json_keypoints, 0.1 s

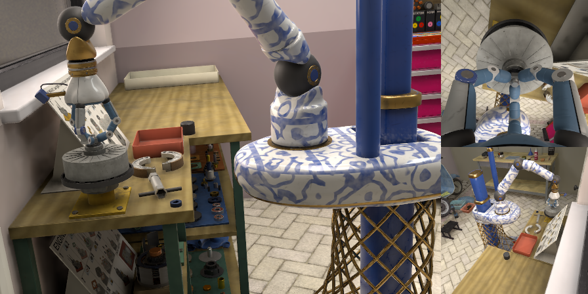R 542 118 945, 0 -1 -100, -23 -97 0, 14, tips 0 -15 132, 14 7 132, -12 8 132. Camera 325 1209 1225, -5 -96 -28, -99 8 -7
{"arm": {"points": [541.6, 118.9, 1065.0, 545.9, 134.7, 944.9, 538.2, 101.8, 945.1], "thumb": [0.0, -14.6, 131.6], "index": [13.8, 7.0, 132.2], "middle": [-12.4, 7.7, 132.2]}}

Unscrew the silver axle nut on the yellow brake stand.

{"arm": {"points": [542.7, 118.7, 1065.8, 539.4, 127.9, 945.8, 545.2, 108.7, 945.9], "thumb": [0.0, -5.5, 125.6], "index": [-0.8, -1.2, 121.9], "middle": [1.6, 0.0, 121.6]}}
